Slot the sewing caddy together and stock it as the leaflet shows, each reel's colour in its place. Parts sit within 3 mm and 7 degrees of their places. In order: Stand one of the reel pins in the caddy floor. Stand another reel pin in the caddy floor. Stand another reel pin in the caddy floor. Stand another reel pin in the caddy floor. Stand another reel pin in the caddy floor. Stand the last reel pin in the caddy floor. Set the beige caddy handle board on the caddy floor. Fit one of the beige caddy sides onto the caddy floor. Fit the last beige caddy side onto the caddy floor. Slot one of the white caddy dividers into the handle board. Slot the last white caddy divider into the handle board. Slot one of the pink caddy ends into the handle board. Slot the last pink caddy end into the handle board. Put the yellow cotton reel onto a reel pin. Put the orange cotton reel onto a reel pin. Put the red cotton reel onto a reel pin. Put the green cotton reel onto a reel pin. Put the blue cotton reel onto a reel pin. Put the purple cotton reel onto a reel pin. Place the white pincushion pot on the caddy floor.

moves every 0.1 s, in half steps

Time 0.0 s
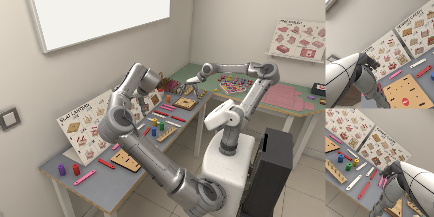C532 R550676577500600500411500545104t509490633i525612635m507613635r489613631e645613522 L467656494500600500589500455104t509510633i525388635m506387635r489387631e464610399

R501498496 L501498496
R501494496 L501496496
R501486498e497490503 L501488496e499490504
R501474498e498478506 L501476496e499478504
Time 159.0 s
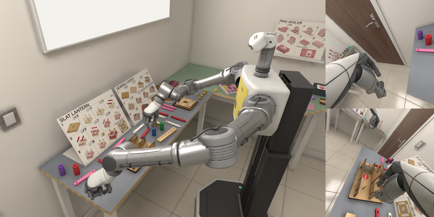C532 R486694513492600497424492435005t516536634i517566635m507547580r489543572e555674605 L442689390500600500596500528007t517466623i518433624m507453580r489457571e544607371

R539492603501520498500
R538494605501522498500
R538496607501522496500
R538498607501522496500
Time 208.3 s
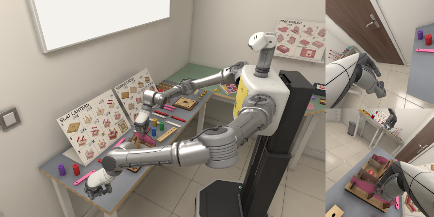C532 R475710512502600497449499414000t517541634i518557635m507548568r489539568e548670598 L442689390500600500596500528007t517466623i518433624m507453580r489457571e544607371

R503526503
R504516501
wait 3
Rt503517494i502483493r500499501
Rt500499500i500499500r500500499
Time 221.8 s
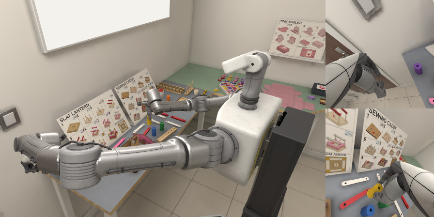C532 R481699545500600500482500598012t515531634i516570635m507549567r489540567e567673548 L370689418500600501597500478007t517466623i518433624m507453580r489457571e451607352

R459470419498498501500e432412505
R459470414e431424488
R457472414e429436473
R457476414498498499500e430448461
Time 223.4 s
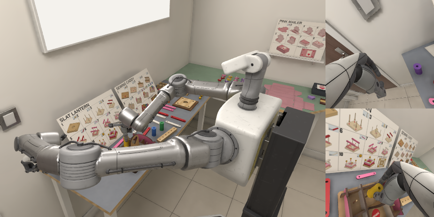C532 R452699492500600498478502598012t515531634i516570635m507549567r489540567e527632523 L370689419500600501597500478007t517466623i518433624m507453580r489457571e451607352

hold
R506508502
R507518504
R505518503
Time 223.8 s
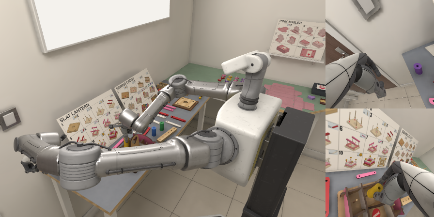C532 R452701492500600498478502598012t515531634i516570635m507549567r489540567e527633523 L370689418500600501597500478007t517466623i518433624m507453580r489457571e451608352

R504512501
R502506499
hold
R504498501
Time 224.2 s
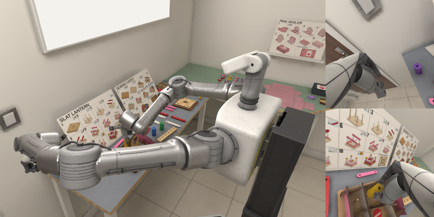C532 R452703492500600498478502598012t515531634i516570635m507549567r489540567e527635523 L370689418500600501597500478007t517466623i518433624m507453580r489457571e451607352

hold
hold
hold
R502508499
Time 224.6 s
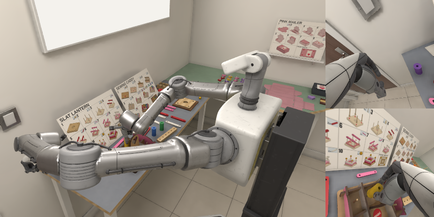C532 R452703492500600498478502598012t515531634i516570635m507549567r489540567e527635523 L370689418500600501597500478007t517466623i518433624m507453580r489457571e451607352

R502520499
R502530501
R504534501
R504532501
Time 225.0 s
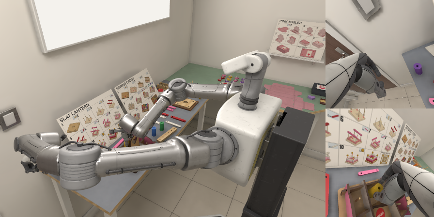C532 R452709492500600498478502598012t515531634i516570635m507549567r489540567e527639522 L370689418500600501597500478007t517466623i518433624m507453580r489457571e451608352

R504524501
R502510501
R502502499
hold
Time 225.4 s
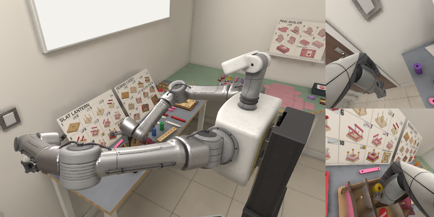C532 R452713492500600498478502598012t515531634i516570635m507549567r489540567e527641521 L370689418500600501597500478007t517466623i518433624m507453580r489457571e451607352

hold
Rt505525492i504475491r500498502
Rt502509498i502491498r500499501
Rt500499500i500501500r500501499
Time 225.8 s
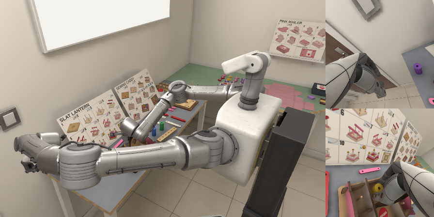C532 R452713492500600498478502598013t515530634i516570635m507549567r489539568e527641521 L370689418500600501597500478007t517466623i518433624m507453580r489457571e451608352

hold
hold
Rt500500499i500501500
R504498501t500498500i500502500
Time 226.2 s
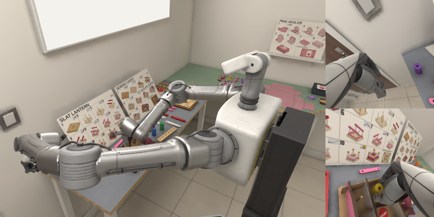C532 R452713492500600498478502598016t515529634i516573636m507549567r489540567e527641521 L370689418500600501597500478007t517466623i518433624m507453580r489457571e451608352

Rt499493500i500507500m500499504r500501502
Ri500507500m500498507r500502503
Ri500504500m500498508r500502503
Rm499500507r500502502
